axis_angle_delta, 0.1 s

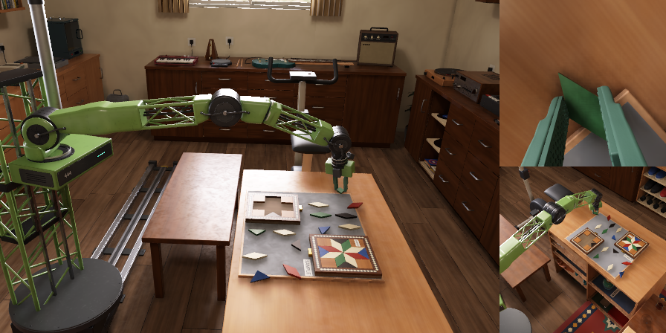R 1160 403 12, 13 16 -98, 97 -22 9, 30. Base. Camera 1243 -1199 831, -27 87 -42, 95 30 2

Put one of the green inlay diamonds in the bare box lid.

position: 0.0 0.0 0.2; gripper: 2.5
base: 0.0 0.0 0.0
